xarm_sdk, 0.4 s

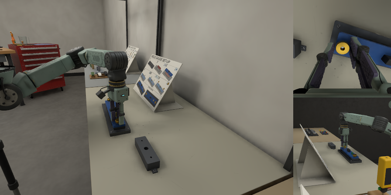R 630 -237 864, 0 1 -100, -13 99 1, 34. Camera 425 -815 1206, 47 80 -37, 86 -50 2
arm.set_servo_cartesian([630.2, -237.2, 863.8, 179.7, 0.0, -172.5])
arm.set_gripper_position(243)

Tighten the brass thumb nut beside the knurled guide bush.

arm.set_servo_cartesian([630.5, -236.2, 864.6, 179.8, 0.0, -117.5])
